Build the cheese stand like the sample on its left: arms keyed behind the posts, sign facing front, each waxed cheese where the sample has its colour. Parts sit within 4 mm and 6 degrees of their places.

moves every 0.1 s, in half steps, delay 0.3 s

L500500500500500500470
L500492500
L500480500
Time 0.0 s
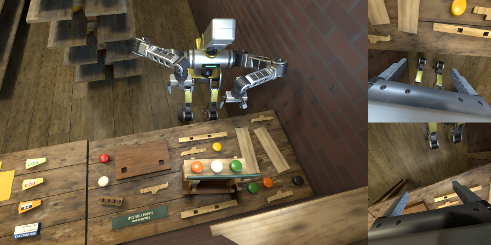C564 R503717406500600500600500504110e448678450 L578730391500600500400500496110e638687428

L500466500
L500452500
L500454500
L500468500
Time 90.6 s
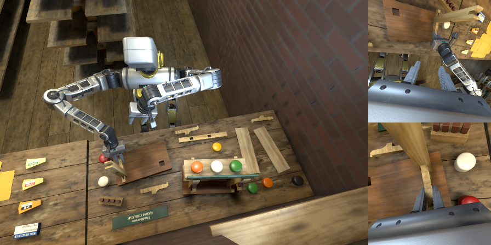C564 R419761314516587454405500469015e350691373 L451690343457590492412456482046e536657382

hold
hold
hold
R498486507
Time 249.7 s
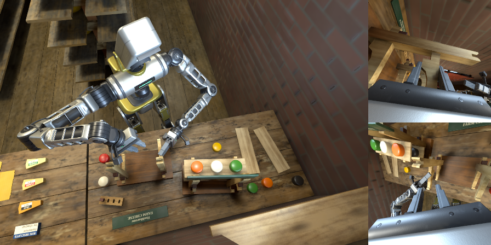C564 R460689312545589505420543458031e367663313 L476731314448502415500400498039e547731420

L501504489
L502504486
L503504488
L501504489
L501504489
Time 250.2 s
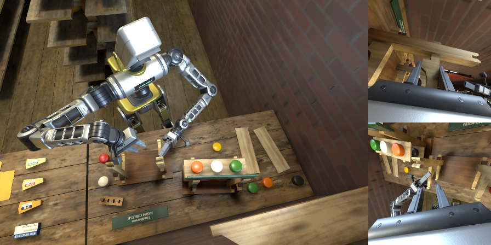C564 R460689312545589505420543458031e367663313 L477731313448502415500400498039e547731418

L502504486
L502504486
L501504489
L501504492
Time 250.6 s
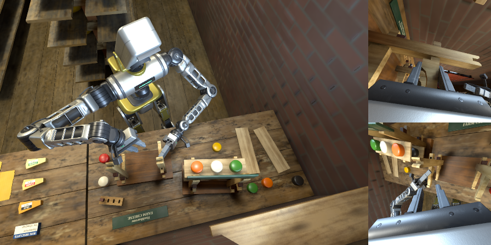C564 R460689312545589505420543458031e367663314 L477731310448502415500400498039e547730416

hold
hold
L500500500500500500500
hold
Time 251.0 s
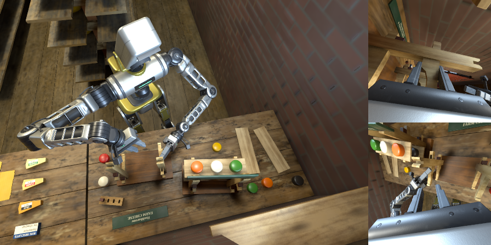C564 R460689313545589505420543458031e367663314 L477731309448502415500400498039e546730415

L500500497
hold
L500500500
hold
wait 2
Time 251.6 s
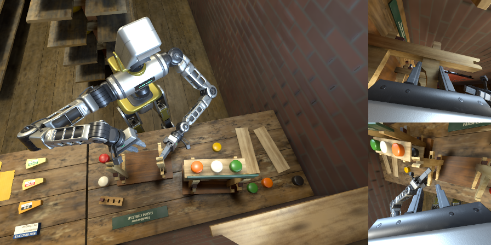C564 R460689312545589505420543458031e367663313 L477731309448502415500400498039e547730415

L500500500500500500519
hold
hold
hold
hold
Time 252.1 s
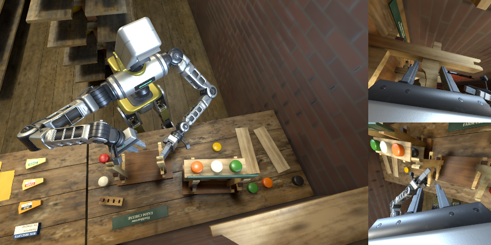C564 R460689312545589505420543458031e367663314 L477731309448502415500400498058e547730415

hold
R494504489504504502505 L506502511
R487508474508506504500 L513504523
R477522452512510506500 L525502539
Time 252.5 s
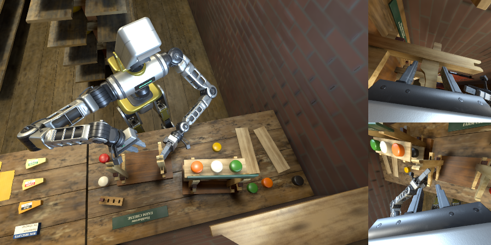C564 R460689312545589505420543458032e367663314 L477731309448502415500400498058e547730415

R469538431515510509500 L535500548503498500500
R462552416517512512500 L558498538509490505500
R460562410518512514500 L578498522516482508500
R455570410520512515500 L600498518524474504500
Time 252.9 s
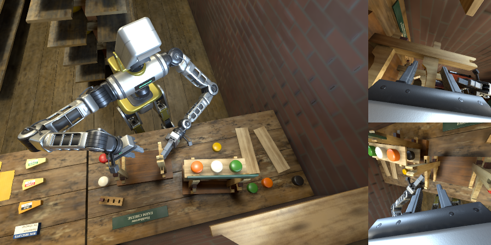C564 R455694303542590510416542466036e366667313 L482731316448503415500400497058e550729424

R451574414518512516500 L613498521526472497500e542438551
R444578422518512516500 L607496533529476492500e545416548
R439580431516510518500 L590494544533484490500
R432582439515510519500e514510492 L565490551533494490500
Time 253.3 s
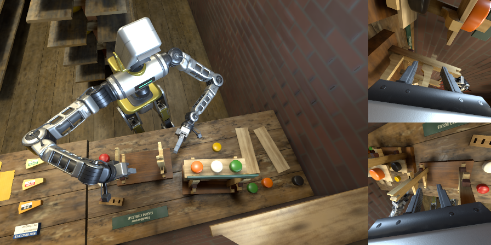C564 R444710282532592521408536481036e367671311 L505731322465518408504402479058e558720434

R427582445514510517500 L540488555528502491500
R420582453514510517500 L520484558524508492500
R415582460513510520500 L506480559521514491500
R421574468509508518500 L495478555517518492500
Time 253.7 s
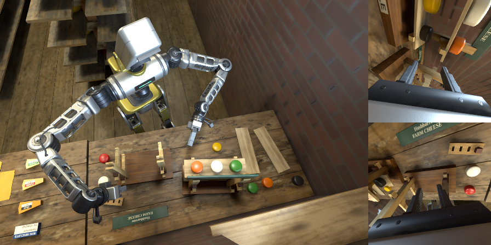C564 R431725271523593529404527491036e370674309 L517729332471538412499408461058e566696443

R427568475508508517500 L490478549513518495500
R428566483508508517500 L490474546509518495500e490450533
R426572487508508517500 L491470547506520495500e490488543
R433572492507508515500 L496470546504522492500
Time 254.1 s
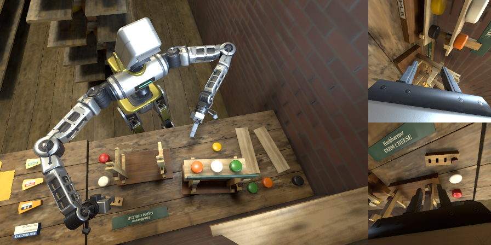C564 R414742264514592536401515499036e373679307 L517724343464550421489414450058e566676450

R449564499505508513500 L510470535499520488500
R467552503504506512500 L520476522494516489500
R481536505503504508500 L524484514495508494500
R491522505501504504500 L519490508
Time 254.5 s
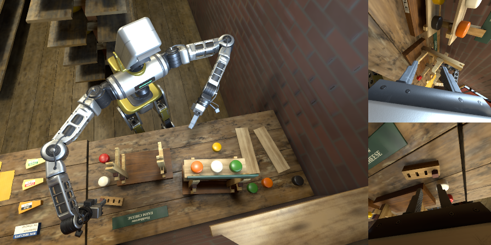C564 R400756262506591541400504506036e376685305 L517718353457554428477416451058e564676460

hold
hold
hold
R503510500
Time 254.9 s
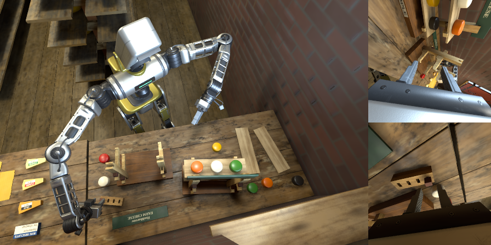C564 R398762263503591542400500508036e376687305 L521715355456554428473416453058e563678464

R503522500
R503532500502500499500
R503534500
R503530500
R500520500
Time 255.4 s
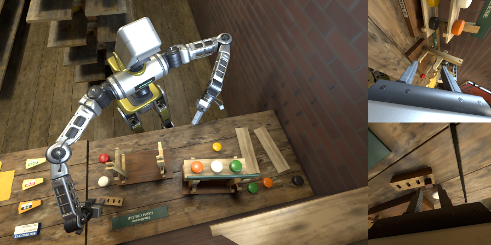C564 R398765263503591542400500508036e378689304 L521716355456554428473416453058e563678463

hold
hold
hold
R500500500500500500464
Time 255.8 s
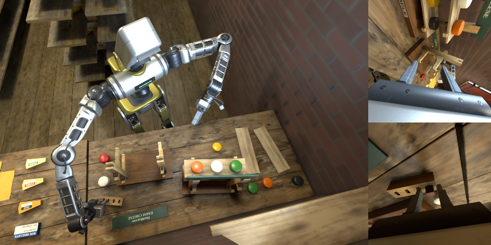C564 R398770263504590543400500509036e380691304 L521716355456554428473416453058e563678463

hold
hold
hold
hold
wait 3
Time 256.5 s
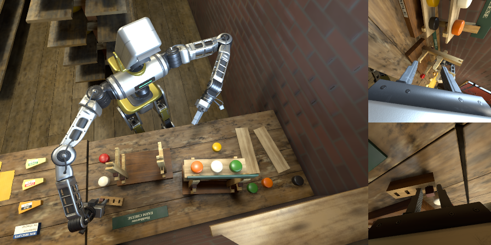C564 R398770263504590543400500508019e380691304 L521716355456554428473416453058e563678463

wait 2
R499484498
R499466498
R502448499
R508434504
R533420510
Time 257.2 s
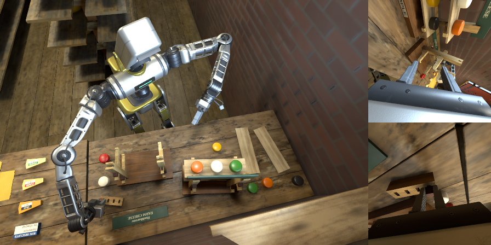C564 R398767263504590543400500508019e379690304 L521716354456554428473416453058e563678463

R556412517501498502500e494458505
R577412524e509456498
R589416527501496502500
R597422530501492502500
